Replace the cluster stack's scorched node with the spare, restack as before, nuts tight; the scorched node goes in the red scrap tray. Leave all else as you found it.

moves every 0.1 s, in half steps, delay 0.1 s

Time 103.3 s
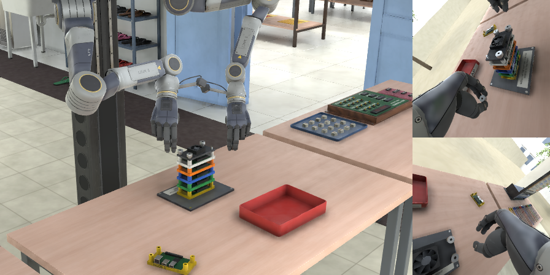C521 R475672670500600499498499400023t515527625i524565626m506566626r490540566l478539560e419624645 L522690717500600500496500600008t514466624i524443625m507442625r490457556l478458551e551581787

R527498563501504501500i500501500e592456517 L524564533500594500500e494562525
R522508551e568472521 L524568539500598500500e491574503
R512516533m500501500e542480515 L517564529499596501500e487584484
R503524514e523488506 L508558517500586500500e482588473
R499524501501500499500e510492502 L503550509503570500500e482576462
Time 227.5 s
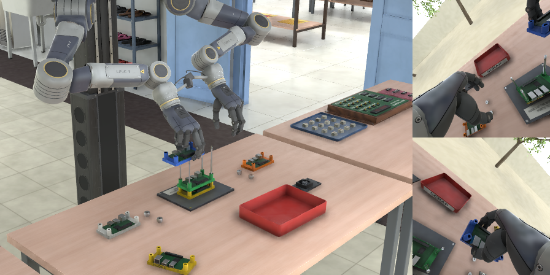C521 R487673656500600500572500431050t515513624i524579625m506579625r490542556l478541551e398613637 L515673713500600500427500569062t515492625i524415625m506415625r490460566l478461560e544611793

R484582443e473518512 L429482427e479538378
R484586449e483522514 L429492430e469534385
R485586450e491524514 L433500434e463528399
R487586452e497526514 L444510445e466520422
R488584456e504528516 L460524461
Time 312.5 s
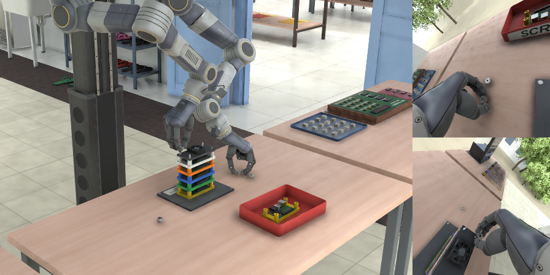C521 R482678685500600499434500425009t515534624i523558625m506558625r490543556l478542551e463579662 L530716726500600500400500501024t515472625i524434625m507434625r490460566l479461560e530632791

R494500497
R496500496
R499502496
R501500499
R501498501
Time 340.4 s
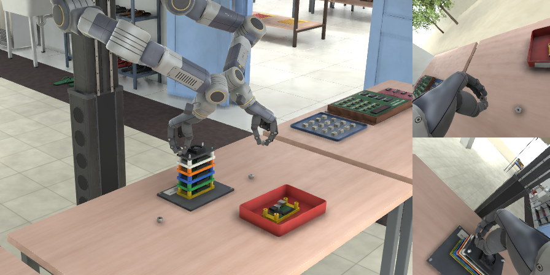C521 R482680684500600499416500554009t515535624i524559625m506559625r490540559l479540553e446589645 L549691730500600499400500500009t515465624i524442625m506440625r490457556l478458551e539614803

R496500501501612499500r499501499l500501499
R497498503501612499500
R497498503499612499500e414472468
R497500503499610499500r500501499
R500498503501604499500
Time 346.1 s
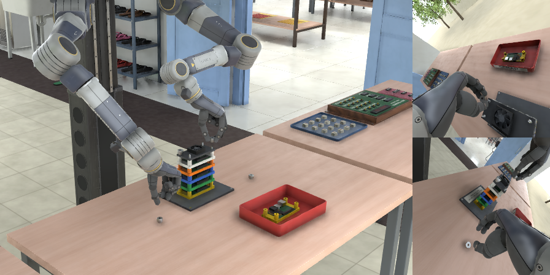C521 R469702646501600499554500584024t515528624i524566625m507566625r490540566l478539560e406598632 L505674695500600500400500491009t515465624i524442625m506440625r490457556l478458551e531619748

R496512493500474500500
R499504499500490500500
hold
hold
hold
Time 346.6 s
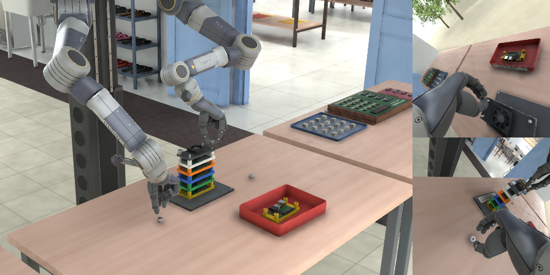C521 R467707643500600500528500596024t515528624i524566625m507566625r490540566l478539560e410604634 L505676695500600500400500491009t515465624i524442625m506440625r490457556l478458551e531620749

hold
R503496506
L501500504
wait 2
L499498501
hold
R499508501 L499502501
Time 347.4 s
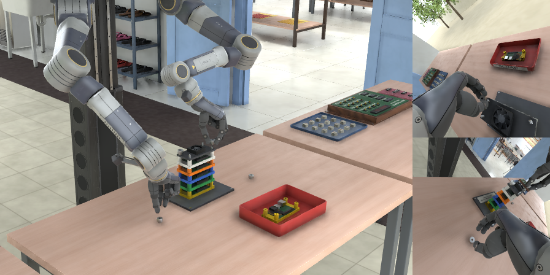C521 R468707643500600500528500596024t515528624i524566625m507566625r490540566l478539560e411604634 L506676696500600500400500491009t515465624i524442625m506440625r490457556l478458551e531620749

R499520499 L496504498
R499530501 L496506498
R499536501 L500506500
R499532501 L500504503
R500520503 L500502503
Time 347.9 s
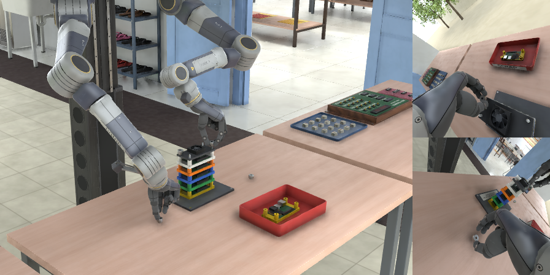C521 R468713643500600500528500596024t515528624i524566625m507566625r490540566l478539560e413609636 L505678695500600500400500491009t515465624i524442625m506440625r490457556l478458551e531620748

R500508503 L500502503
hold
R499500501
hold
Rt500501500i500498500m500498500
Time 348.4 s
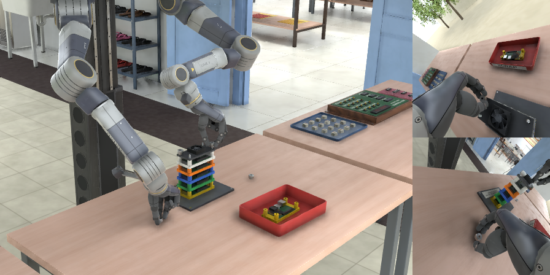C521 R468716643500600500528500596024t515528624i524566625m507566625r490540566l478539560e414612637 L505678695500600500400500491009t515465624i524442625m506440625r490457556l478458551e530620749

Rt500504500i500496500m500496500 L500500503500502500500
R500498503500498500500i500496500m500496500 L501504504500504500500
Rt500503500i500495500m500495500 L501506504500510500500
Rt500503500i500495500m500495500 L500504503500520500500
Ri500495500m500495500 L500502503499552499500e531468520
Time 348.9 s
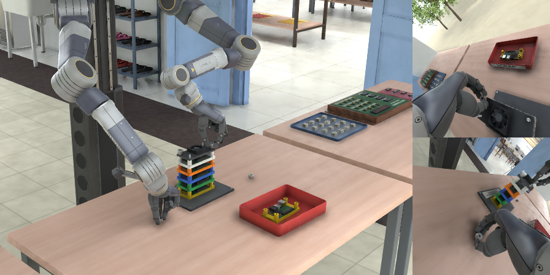C521 R468716643500600500527500596016t515531624i524562625m507562625r490540566l478539560e414612637 L505679695500600500400500493009t515465624i524442625m506440625r490457556l478458551e531620749

Rt500498500i500495500m499500500 L501502501499588499500
Rt500503499i499499499m499499499 L503500503500608500500e561420555
Rt501510497i499498498m500497498r500500498l501501498 L503500503500612500500
Rt502511497m500496498r500500497 L501500501500612500500e548402562
Rt501507498m500497499r500500497l501500497 L501500501500612500500
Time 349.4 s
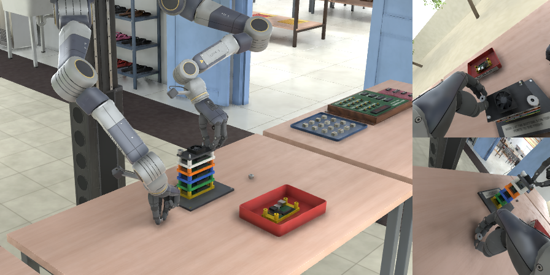C521 R468716643500600500527500596012t515532624i524558625m506559625r490540566l479539559e414612637 L505680695500600500426500567009t516466625i524442625m506441624r490457556l478458551e543605761

Rt501507498i499496499r500500497l500500497 L501500501500610500500
Rm500496498r500500497 L501500501499606501500
Rr500500497l500500498 L500500500499604501500
Rr500500497l501501498 L500500500499602501500
R497490500t501508498l501501498 L500498497499604501500e460420409
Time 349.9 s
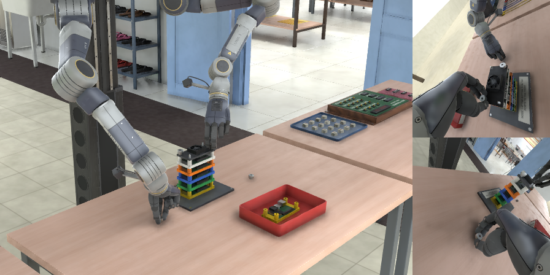C521 R468716643500600500527500596011t515533624i523559625m506559625r490540561l479540555e414612637 L505680695500600500509500600009t516466625i524442625m506441624r490457556l478458551e548576765

R497476500r500501497l500501498 L497498497499608501500t500487496i498506498m500505498e465466423
R497458506t501509498l500500498 L496498498500612500500e481512449
R493440515l500501498 L496498498500614500500e496550470
R485432525i499495499m499495499r499501499 L497498500500614500500e501578475
R477434536l500501499 L497500500500614497500e495590472
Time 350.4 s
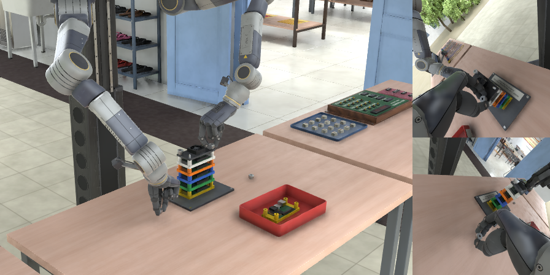C521 R467708644500600500527500596011t515533624i523559625m506559624r490541557l479541552e410604634 L505680695500600499594501535010t516466625i523442625m506442624r490457556l478458551e542570750

R472440543t501510497i499495498m500494498r500501499 L499500499500612497500e476572449
R474450542r500502499 L499500499501612499500e456546428
R482460534t501512497i499494498m500494497 L497500500501612499500t499486496e448536422
R490472524500502500500 L497500500500612500500
R493484515 L497500500500614500500
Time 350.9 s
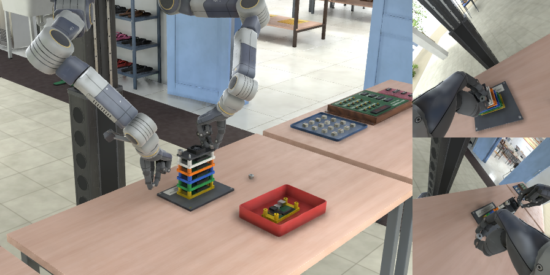C521 R461693654500600500527500596010t515533624i523558625m506558625r490543556l478542551e401590630 L506680695500600500576499435010t516466625i523442625m506441625r490457556l478458551e535585736

R496492510 L496500501501614499500
L496500501501612499500e458498462
L497500503500612500500
L497500503500610500500
L496500504500608500500e487488490
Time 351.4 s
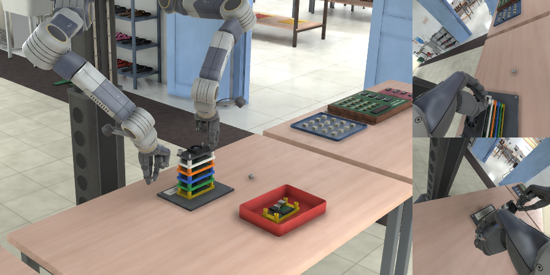C521 R460691655500600500528500596010t515533624i523558625m506558625r490543556l478542551e400588630 L506680695500600500490500400010t515466625i523442625m506440625r490457556l478458551e523584724

R500498503 L496498504500584500500
L498496504500542500500
L498494504
L498492504t499487495m500505498
L498492504
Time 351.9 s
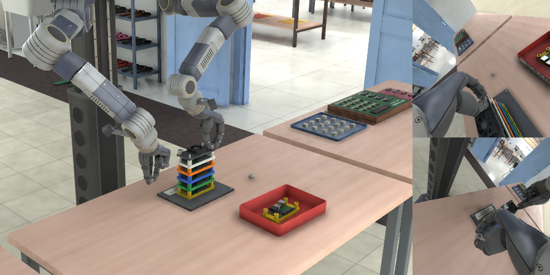C521 R461691655500600500528500596010t515533624i523558625m506558625r490543556l478542551e400588630 L505680695500600500428500431010t515466625i523442625m506440625r490457556l478458551e521580722

hold
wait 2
L500496506499498499500t499489497i500505498m500504498
L500498506499496499500t499496499i500502499m500502499
L500498506500490500500t500501500i500499500m500499500
L500498506500478500500t500502500i499497500m500498500
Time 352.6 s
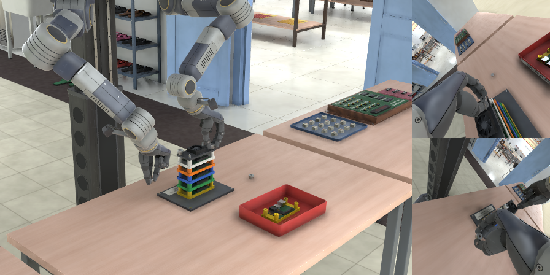C521 R460691655500600500528500596010t515533624i523558625m506558625r490543556l478542551e400588630 L505680695501600500429500430011t515467625i523442625m506440625r490457556l478458551e521580722

L501498504499442501500t500502499i499496500m500496500
L500500503499408501500t500503499i500496500m500495500
L500500503499392501500i501496500m500497500r500501502l500501501
L500500503500388500500r500502506l501502505
L500500503500388500500r500501504l500502504
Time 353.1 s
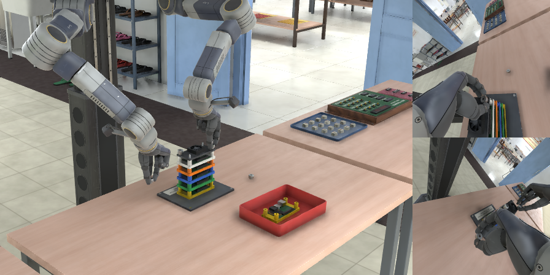C521 R460691656500600500528500596010t515533624i523558625m506558625r490543556l478542551e400589630 L505679695500600499484500401020t515471624i523436625m506435625r490458556l478458551e525586725

L500500503499388501500r500501503l500500504
L500498503499388501500r500500502l501501504
L501498504499388501500l501501504
L501500504499390501500r500500502
L500498503499390501500r500500502
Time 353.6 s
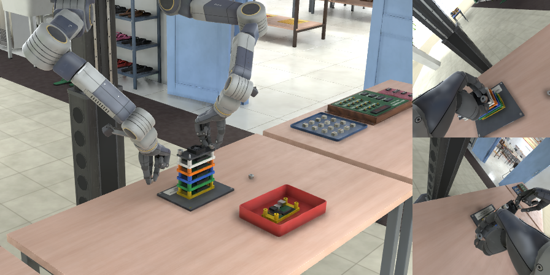C521 R461691656500600500528500596010t515533624i523558625m506558625r490543556l478542551e400589630 L505679695500600500572500431022t515472624i523435625m506435625r490459562l479461557e537591741

L498498504500388500500r500500502
Rt500512496i500495499 L498498504500388500500r500500502
L498500504500388500500
L497500503497390500500r500501501
L497498503497402500500
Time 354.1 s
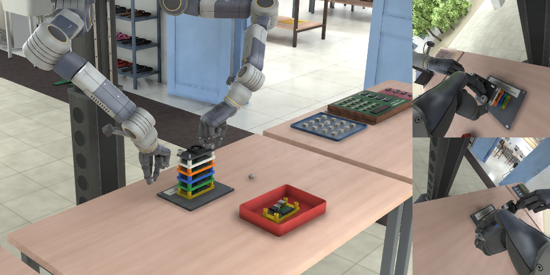C521 R461691656500600500528500596009t514534624i524558626m506558625r490543556l478542551e400589630 L506679695500600500596500529022t515472624i523435625m506435625r490459565l479461559e548589766

L497498503500416500500
L496500501500428500500
L496498498497450500500
L499496496497468500500e480464459
Rt503511497m500493497 L500498500500476500500e492490483
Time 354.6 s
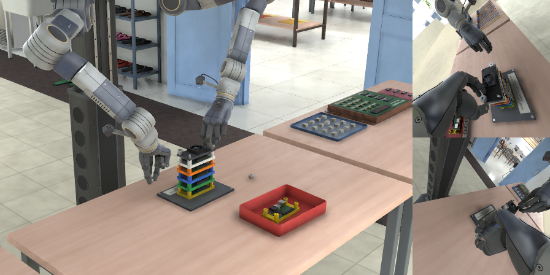C521 R461691656500600500528500596009t514534624i525558626m506558625r490543556l478542551e400589630 L505680696500600500544500590022t515472624i523435625m506435625r490460566l479461559e544566757

L501500504500478500500
L501500504500478500500e497500491
L500498503500478500500
L499498501500478500500e496500490
Ri498494497 L497500500499478499500
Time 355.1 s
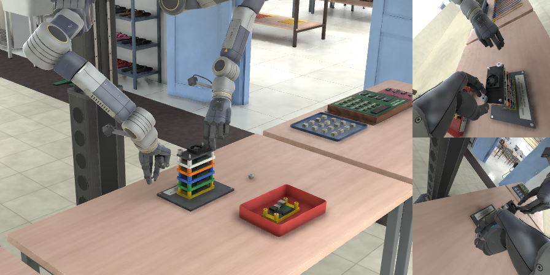C521 R461691656500600500528500596009t515534624i525558626m506558625r490543556l478542551e400588630 L506679696500600500520500598021t515472624i523435625m506435625r490460566l479461559e542565754

L497500503500478500500e497506491
L499498501500466500500e500514494
L499498499497432500500e511548503
L499500501500402500500e509572489
L500500506501390501500
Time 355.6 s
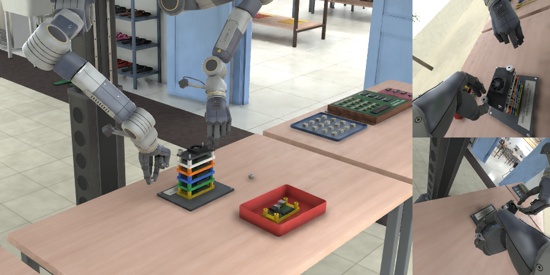C521 R461691656500600500528500596009t515534624i524558625m506558625r490543556l478542551e400589630 L505679695500600499484501599022t515472624i523435625m506435625r490460566l479461559e543570752

L498500504500388500500e485600464
L499500501500388500500
L499500501500388500500
L499500501501388499500e459574454
L498500504501404499500e461544457
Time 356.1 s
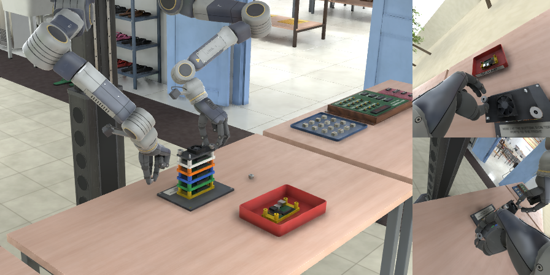C521 R461691656500600500528500596009t515534624i524558625m506558625r490543556l478542551e400588630 L506679695499600499407500536022t515472624i523435625m506435625r490460566l479461559e539595744

L499498501499446499500
hold
L500500503500498500500
hold
hold
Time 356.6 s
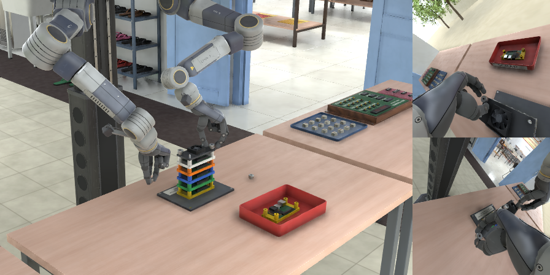C521 R460691656500600500528500596009t515534624i524558625m506558625r490543556l478542551e400588630 L505679696500600500400500491022t515472624i523435625m506435625r490460566l479461559e534601738

L500500500500502500500t500496500i500503500m500505500
Rt503512496
L501500501499504499500t500496500i500503500m500505500
Lt500499500i500503500m500505500
L500498503499504501500t500502500i500503500m500505500
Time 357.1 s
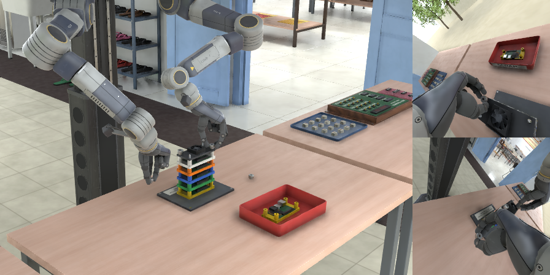C521 R461691656500600500528500596009t515534624i524558625m506558625r490543556l478542551e400588630 L505680695500600500400500492015t515469624i523438625m506439625r490460566l479461559e533601738

L500498503499506501500i500504500m500501500
L500500503500510500500t500501500i500504500m500499499
L499500501500520500500i500504500
L499498501500556500500t500498500i500499500m500502500e519464515
L499498501500592500500t500493499i499501499m500504499r500500499l500500499e533436529
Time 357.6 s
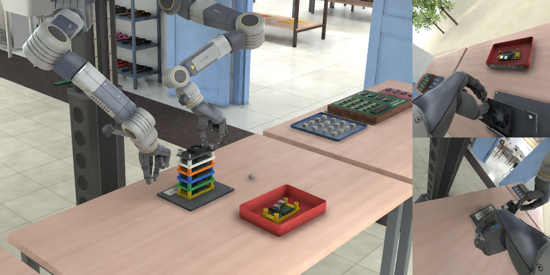C521 R461691656500600500528500596009t516534624i524558625m506558625r490543556l478542551e400588630 L506680695500600500400500502014t515471624i524442625m506441625r490460566l479461559e535600739

L500498503500608500500t500494499r500500497l501500497e537424542
L501498504500612500500t500494498i500503499m500504498e542436567
L500498503500612500500t500493498i500503499r500500497l501499497e542454587
L500498503497612500500t499492498i499504499r500500497
L499498501497612500500t499491497i499505498m499504498r500500497l500500498e514430550
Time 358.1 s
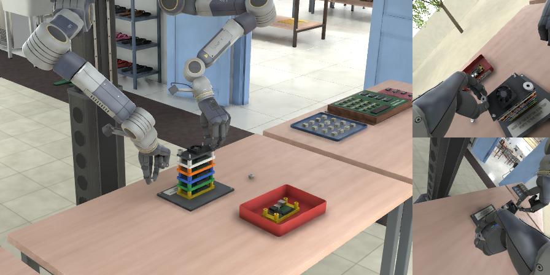C521 R460691656500600500528500596009t516534624i524558625m506558625r490543556l478542551e400589630 L506680695500600501437500578010t516468624i524442625m507443625r490460563l479461556e545584753

L499498501500612500500t499490497m499505498r500500497l500500498
L500498500500612500500i499506498l500500498
L500498500499612501500r500499498l500499498
L500498500500612503500r500499498
L499496501501612501500l500499499e492516469
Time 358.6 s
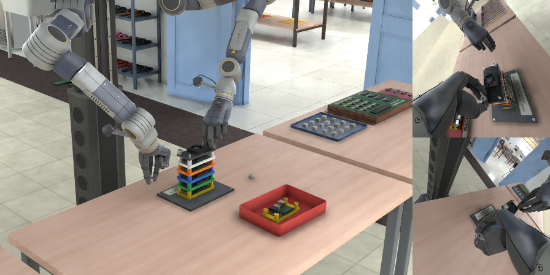C521 R461691656500600500528500596009t516534624i524558625m506558625r490543556l478542551e400589630 L505680695501600499548500588009t516467624i524442625m506443625r490460558l479460553e545568758

L497496500500612500500e502552482
L499498501500610500500r499499499l500499499e503580483
L500498503500610500500
Re503504500 L500498503501610499500e470554434
L500498503501612499500m500506497r500498499
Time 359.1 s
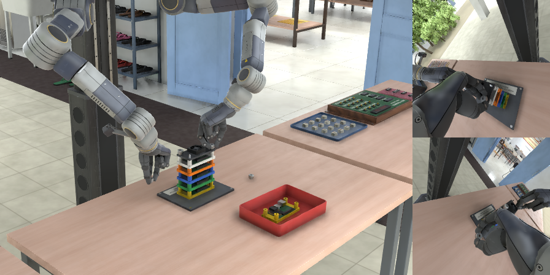C521 R461691656500600500528500596009t516534624i524558625m506558625r490543556l478542551e400588630 L505680695500600499599500512009t516466624i524442625m506443625r490459557l478459551e543580750

L500498503501612499500
L500498503501612499500t499493498m500505498
L500498503501612499500t499492498i499506498m500506498e446514435
L500498503500612500500
L500498503500612500500t499491497
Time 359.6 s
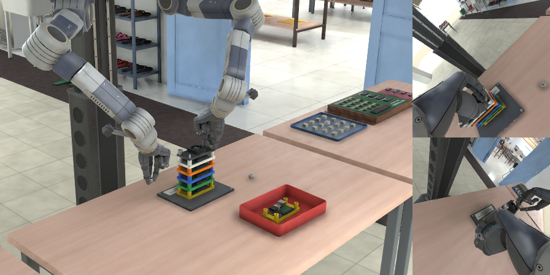C521 R460691655500600500528500596009t516534624i524558625m506558625r490543556l478542551e400589630 L505680695500600500549500413009t515467624i524442625m506443625r490457556l478458551e530586730

L501498504500612497500
Rt501512496i499495498e503500500 L500498503500610497500e476488478
L500498503500606500500
Re503500500 L500498503500596500500e500494500
L500498503500560500500
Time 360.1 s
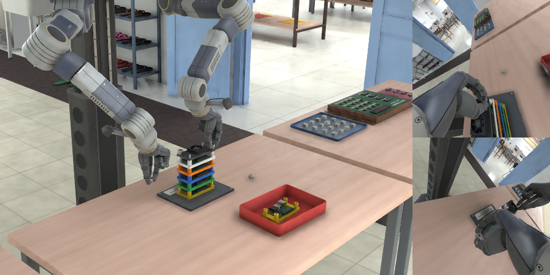C521 R460691655500600500528500596009t515534624i525558625m506558625r490543556l478542551e400588630 L505680695500600500458500409009t515467624i524443625m506444625r490457556l478458551e522582723

hold
L500498503499502499500t499492498i499504499m500504498
hold
hold
L500498503500498500500t500494498i499503499m500503498
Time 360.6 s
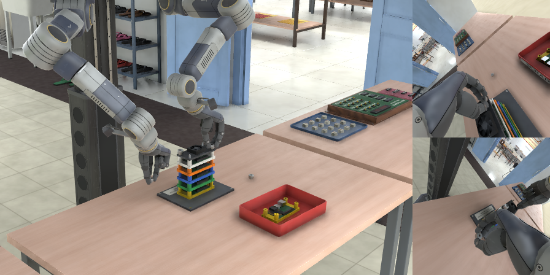C521 R461691656500600500528500596009t515534624i525558625m506558625r490543556l478542551e400588630 L506680695500600500428500431009t515467624i524443625m506444625r490457556l478458551e522581723

L500498503500496500500t500498499i500501499m500501499
L500498503500490500500t500501500i500499500m500499500
L500498503499478501500t500502500i500498500m500498500
L500498503499442501500t500503500i500497500m500497500
L500500503500406500500t500504500i500496500m500496500
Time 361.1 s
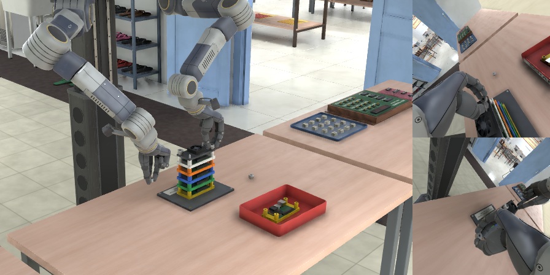C521 R461691656500600500528500596009t515534624i525558625m506558625r490543556l478542551e400588630 L505680695500600500432500426012t515469624i524442625m506442625r490457556l478458551e523582723

L500500503500392500500t500502500
L500500503499390501500i500497500m500495500r500501502l500501501
L501500504499388501500i500497500r500503503l501503503
L501500504499388501500r500502506l501502505
L500498503500388500500r500501504l500501503
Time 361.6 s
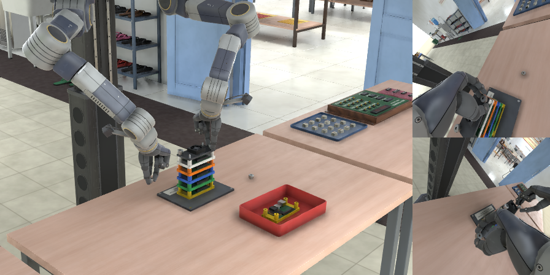C521 R461691655500600500528500596009t515534624i525558625m506558625r490543556l478542551e400588630 L505680695500600499516499401021t515472624i524437625m506436625r490458557l478459552e529590730

L500498503500388500500l500500502
L500498503499390501500r500500502l500500502
L500498503499390501500
L498500504499388501500r500500502l501500502
L498500504499388501500r500500502l501500502
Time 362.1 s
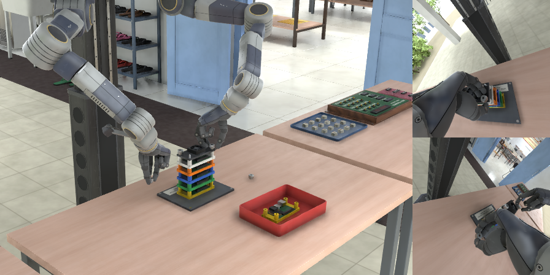C521 R461691656500600500528500596009t515534624i525558625m506558625r490543556l478542551e400588630 L506680695500600500597500476022t515472624i524435625m506435625r490460563l478461557e543593752

L500498506500388500500r500500502
L500498503500392500500m501499500r500500502l500500501
L497500500499406501500l500500501
L497500500497422500500
L494500500500430500500
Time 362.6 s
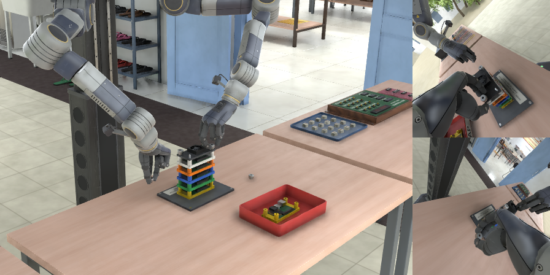C521 R461691656500600500528500596009t515534624i525558625m506558625r490543556l478542551e400588630 L506680696500600500572500570022t515472624i524435625m507435625r490460566l479461559e549585771

L496498498499448501500
L500494497497468500500
L499496499497480500500e485476470
L499498501499484499500e496498490
L500500506500484500500
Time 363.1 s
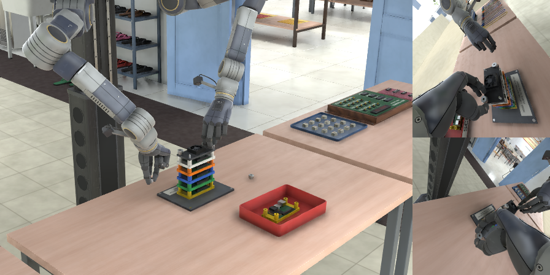C521 R460691655500600500528500596009t515534624i525558625m506558625r490543556l478542551e400588630 L505679695500600499536501593022t515472624i524435625m507435625r490460566l479461560e543565755

L501500504500484500500e497500494
L500500500500484500500e499502496
L497498500500484500500e500504497
L499498501500482500500
L499500501500482500500e499502493
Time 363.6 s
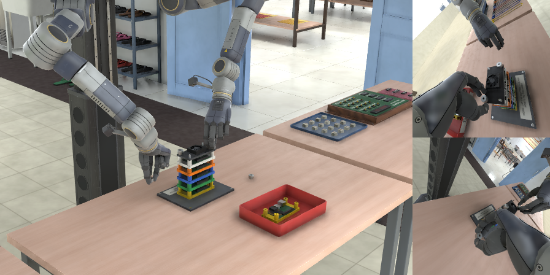C521 R461691656500600500528500596009t515534624i525558625m506558625r490543556l478542551e400588630 L506679695500600499522501598022t515472624i524435625m507435625r490460566l479461560e543565754

L499500501500484500500
L500498503500484500500
L500498503500484500500e499502496
L497498500500466500500e506522503
L497500500499430501500e515560510
